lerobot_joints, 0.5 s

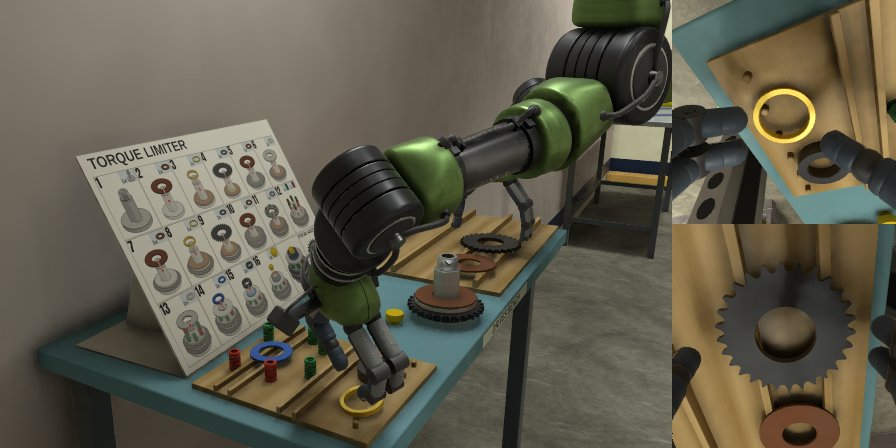R joints -33 -29 108 -30 -50 -129, 302 -126 59, 0 0 -100, -100 6 0, 116, tips 0 -67 145, 12 66 147, -12 66 146. L joints 63 -2 82 40 -92 90, 284 467 40, -9 -17 -98, 88 -47 0, 44, tips 0 31 130, 12 -30 130, -12 -30 130. Torso joints 838. Base. Camera 14 1018 392, 46 -85 -28, -88 -47 0
{"right_j1.pos": -33.2, "right_j2.pos": -29.0, "right_j3.pos": 108.2, "right_j4.pos": -30.5, "right_j5.pos": -49.5, "right_j6.pos": -129.3, "right_grip.pos": 92, "right_thumb_x.pos": 0.0, "right_thumb_y.pos": -67.5, "right_thumb_z.pos": 145.2, "right_index_x.pos": 11.5, "right_index_y.pos": 65.8, "right_index_z.pos": 146.7, "right_middle_x.pos": -11.5, "right_middle_y.pos": 66.3, "right_middle_z.pos": 146.2, "left_j1.pos": 63.2, "left_j2.pos": -1.9, "left_j3.pos": 82.3, "left_j4.pos": 39.8, "left_j5.pos": -92.0, "left_j6.pos": 89.8, "left_grip.pos": 35, "left_thumb_x.pos": 0.0, "left_thumb_y.pos": 31.2, "left_thumb_z.pos": 129.5, "left_index_x.pos": 11.5, "left_index_y.pos": -29.8, "left_index_z.pos": 130.4, "left_middle_x.pos": -11.5, "left_middle_y.pos": -30.0, "left_middle_z.pos": 130.5, "t1.pos": 837.6, "forward.pos": 0.0, "left.pos": 0.0, "turn_left.pos": 0.0}

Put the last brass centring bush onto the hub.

{"right_j1.pos": -33.2, "right_j2.pos": -29.0, "right_j3.pos": 108.2, "right_j4.pos": -30.5, "right_j5.pos": -49.5, "right_j6.pos": -129.3, "right_grip.pos": 92, "right_thumb_x.pos": 0.0, "right_thumb_y.pos": -67.4, "right_thumb_z.pos": 145.3, "right_index_x.pos": 11.5, "right_index_y.pos": 65.8, "right_index_z.pos": 146.8, "right_middle_x.pos": -11.5, "right_middle_y.pos": 66.4, "right_middle_z.pos": 146.2, "left_j1.pos": 63.2, "left_j2.pos": -1.6, "left_j3.pos": 78.4, "left_j4.pos": 39.8, "left_j5.pos": -89.2, "left_j6.pos": 87.5, "left_grip.pos": 35, "left_thumb_x.pos": 0.0, "left_thumb_y.pos": 31.6, "left_thumb_z.pos": 129.4, "left_index_x.pos": 11.5, "left_index_y.pos": -29.9, "left_index_z.pos": 131.2, "left_middle_x.pos": -11.5, "left_middle_y.pos": -30.2, "left_middle_z.pos": 130.4, "t1.pos": 837.6, "forward.pos": 0.0, "left.pos": 0.0, "turn_left.pos": 0.0}
